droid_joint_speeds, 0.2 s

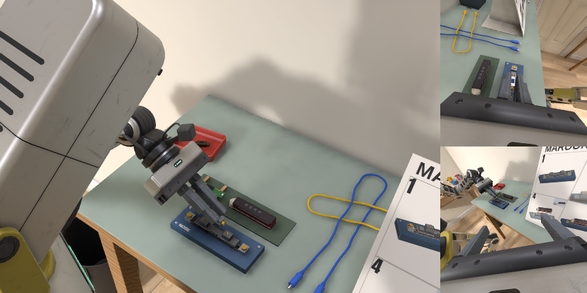R joints -9 48 50 127 -60 91 -34, 308 -289 199, 40 82 -41, 90 -44 0, 110. L joints 12 49 -16 132 -96 64 -27, 365 104 70, 26 -80 -54, -95 -31 0, 11. Torso joints 305. Base. Camera 71 -372 759, 40 61 -69, 82 -57 -3

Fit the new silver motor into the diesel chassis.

[0.00, -0.01, 0.01, 0.01, 0.00, 0.00, 0.00, 0.00, -0.17, 0.03, 0.02, 0.03, -0.03, -0.09, -0.09, 0.94, 0.000, 0.000, 0.000, 0.00]
